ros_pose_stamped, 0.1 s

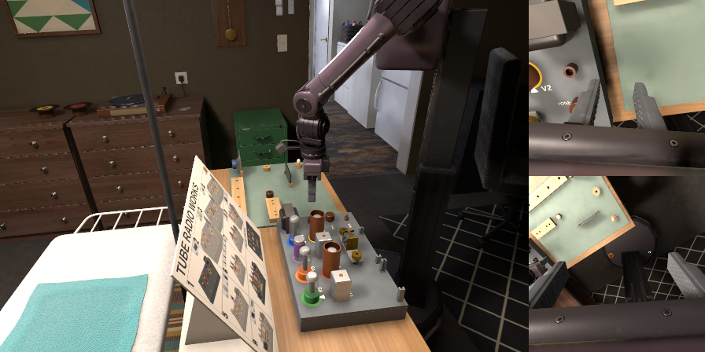R 435 88 574, 0 0 -100, 0 -100 0, 110. L 241 448 105, 0 0 -100, 24 -97 0, 36. Base. Camera 41 1250 595, 35 -81 -46, -93 -38 -5
right_pose: {position: {x: 0.4354, y: 0.0876, z: 0.5740}, orientation: {x: 1.000, y: 0.000, z: 0.000, w: 0.001}}
right_gripper: {position: 0.1100}
left_pose: {position: {x: 0.2414, y: 0.4480, z: 0.1048}, orientation: {x: -0.993, y: -0.121, z: 0.001, w: 0.000}}
left_gripper: {position: 0.0364}
base: {forward: 0.0000, left: 0.0000, turn_left: 0.000}

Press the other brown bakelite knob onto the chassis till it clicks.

right_pose: {position: {x: 0.4367, y: 0.0881, z: 0.5736}, orientation: {x: 1.000, y: 0.001, z: 0.000, w: 0.001}}
left_pose: {position: {x: 0.2935, y: 0.4192, z: 0.0941}, orientation: {x: -1.000, y: 0.011, z: 0.002, w: -0.001}}
